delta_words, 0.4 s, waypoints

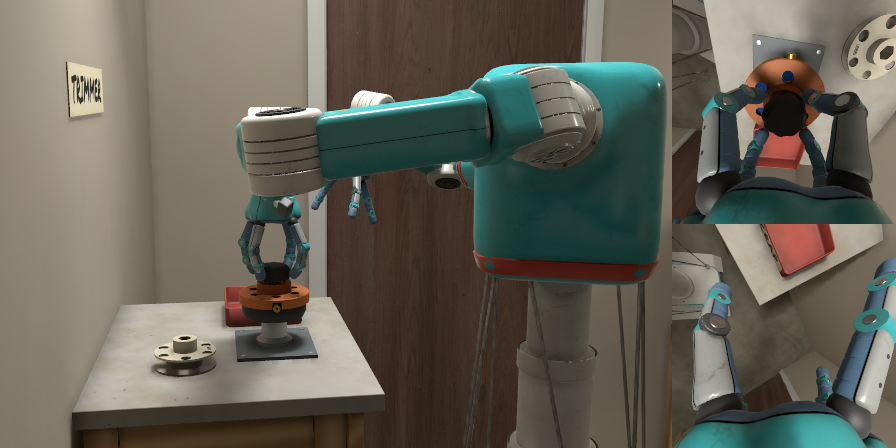R -5 220 1499, -37 90 -23, -50 1 87, 126, tips 0 -73 123, 96 0 108, 0 73 123, -97 0 108. L -96 264 1163, 0 100 -1, -48 0 -88, 57, tips 0 35 123, 36 0 123, 0 -36 123, -36 0 123. Base. Camera 388, 0 16 99, 100 0 0

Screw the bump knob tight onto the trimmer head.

R right 0t500501500i499500500m500500500r500500500 L right 0 cw 34 close 29t500487498i485500497m500516497r515500497 B500500500
